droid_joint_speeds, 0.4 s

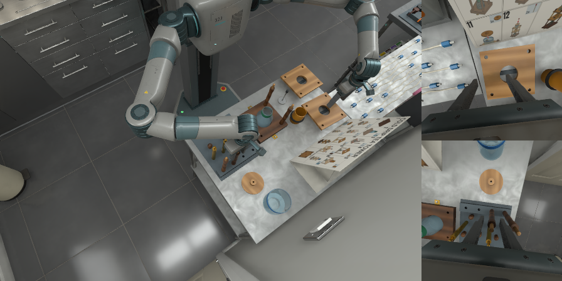R joints 93 48 -90 105 -88 91 -123, 599 -268 961, 0 0 -100, 0 -100 0, 46. L joints 90 52 -100 93 -91 80 -143, 633 364 873, 0 0 -100, -8 -100 0, 83. Torso joints 683. Base. Camera 805 -566 1901, -31 23 -92, 56 83 2

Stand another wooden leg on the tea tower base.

[-0.02, 0.00, -0.01, 0.00, -0.02, -0.02, 0.00, 0.64, 0.00, 0.00, 0.00, 0.00, 0.00, 0.00, 0.00, 0.36, 0.000, 0.000, 0.000, 0.000]
